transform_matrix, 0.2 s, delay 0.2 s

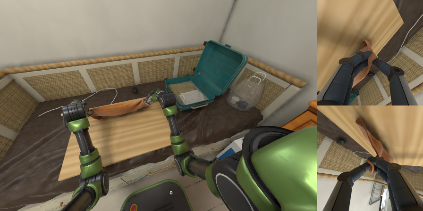R 678 -116 194, 54 53 -65, -83 47 -30, 0, tips 0 -4 144, 12 4 146, -12 7 147. L 679 270 195, 49 0 -87, 76 49 43, 0, tips 0 8 145, 12 -4 146, -12 -6 148. Base. Head -18 46. Camera 110 -25 722, 66 -21 -72, -31 -95 0
right matrix: -0.150 -0.829 0.539 0.678 -0.701 0.473 0.533 -0.116 -0.697 -0.298 -0.652 0.194; gripper: 0.000; thumb: 0.000 -0.004 0.144; index: 0.012 0.004 0.146; middle: -0.012 0.007 0.147
left matrix: -0.427 0.759 0.491 0.679 0.870 0.492 -0.004 0.270 -0.245 0.426 -0.871 0.195; gripper: 0.000; thumb: 0.000 0.008 0.145; index: 0.012 -0.004 0.146; middle: -0.012 -0.006 0.148
base: 0.000 0.000 0.000
head: -0.313 0.803

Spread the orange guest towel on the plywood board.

right matrix: -0.148 -0.866 0.477 0.620 -0.711 0.429 0.558 -0.117 -0.687 -0.256 -0.679 0.167; thumb: 0.000 0.023 0.127; index: 0.012 -0.019 0.134; middle: -0.012 -0.018 0.133
left matrix: -0.442 0.783 0.438 0.620 0.864 0.503 -0.026 0.270 -0.240 0.367 -0.899 0.168; thumb: 0.000 -0.022 0.127; index: 0.012 0.018 0.134; middle: -0.012 0.021 0.133
